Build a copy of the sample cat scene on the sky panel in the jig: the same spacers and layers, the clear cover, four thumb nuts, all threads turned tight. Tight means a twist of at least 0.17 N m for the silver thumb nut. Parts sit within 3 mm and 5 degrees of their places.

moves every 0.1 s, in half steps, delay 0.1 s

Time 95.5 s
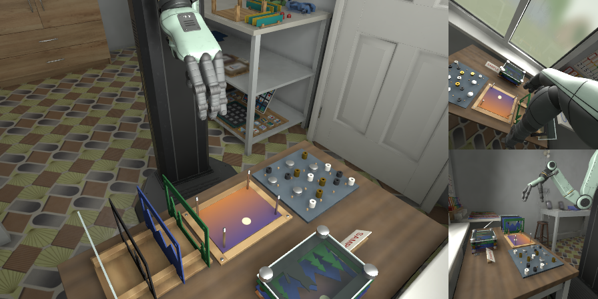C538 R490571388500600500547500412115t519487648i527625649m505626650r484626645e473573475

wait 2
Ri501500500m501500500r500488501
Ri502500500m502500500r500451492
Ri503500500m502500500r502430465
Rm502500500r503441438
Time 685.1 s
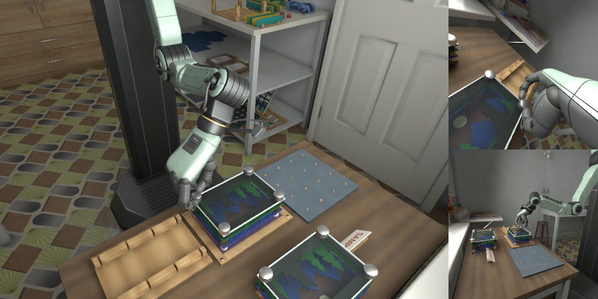C538 R484627366500600500428500430004t512539629i533572631m508554583r487551574e463585465

Rt508504497i494496497
Rt508505497i495496497
Rt507505498
Rt503499500i498500500
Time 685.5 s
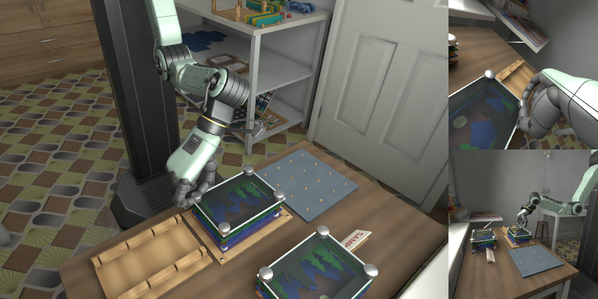C538 R484627367500600500428500430008t519537629i525575631m508554583r487551574e463585465

Rt502498500i500503500
Rt500497499i500504500
Rt497498499i504503499
Rt491500500i509500500
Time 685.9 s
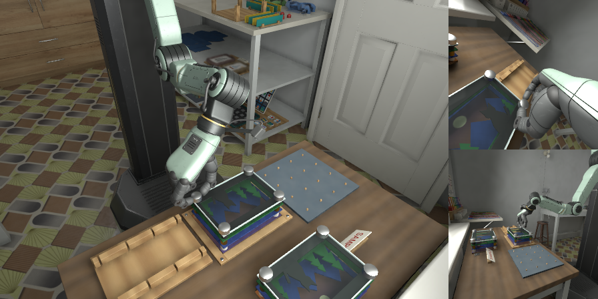C538 R484627367500600500428500430012t523534629i524578631m508554583r487551574e463585465

Rt487502500i512496500
Rt488504500i511494500
Rt493505500i505494500
Rt500507500i499493499
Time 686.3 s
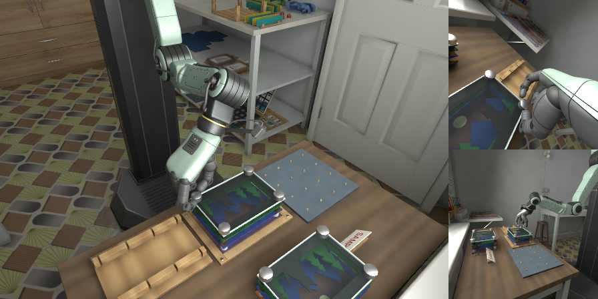C538 R484627367500600501428500430010t510535629i536575631m508554583r487551574e463585465

Rt505508499i496492498
Rt506506499i495494498
hold
Rt506503499i496497498
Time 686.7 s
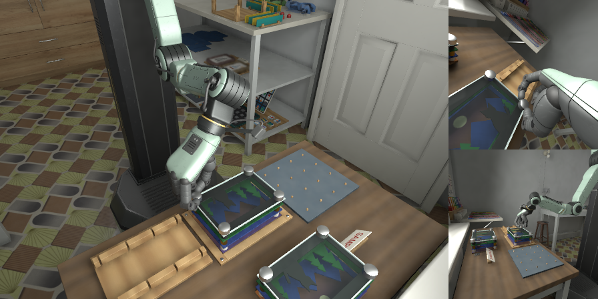C538 R484627367500600501428500430002t509541629i536570631m508554583r487551574e463585465

Rt507503498i496497497
Rt508503498i495497498
Rt508503498i494497498
Rt508503498i494496498
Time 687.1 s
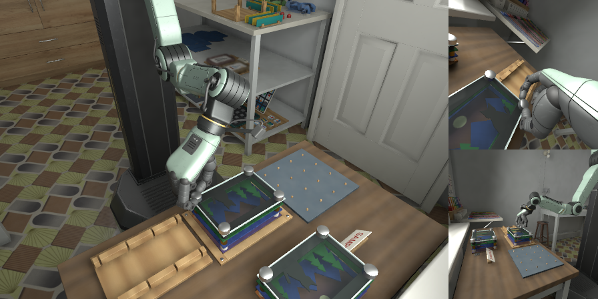C538 R484627367500600500428500430005t513539629i532573631m508554583r487551574e463585465

Rt508504497i495496497
Rt507505497i496495497
Rt504499499i498500499
Rt502498500i499502500
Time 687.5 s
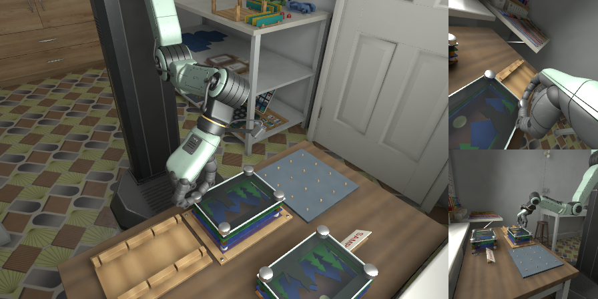C538 R484627367500600500428500430009t521537629i525575631m508554583r487551574e463585465

Rt501497500i500504500
Rt499498500i502503500
Rt494499500i507501500
Rt488502500i511497500
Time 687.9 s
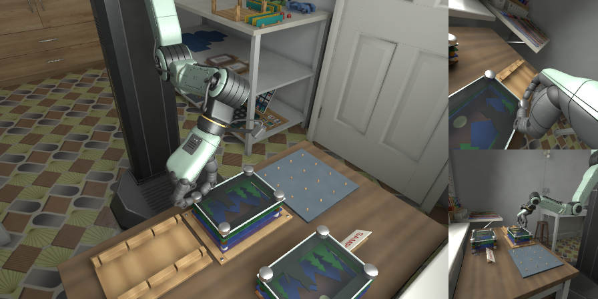C538 R484627367500600500428500430014t522534629i524579631m508554583r487551574e463585465

Rt486504500i512495500
Rt491505499i508494499
Rt498506500i502494499
Rt504507499i497493498
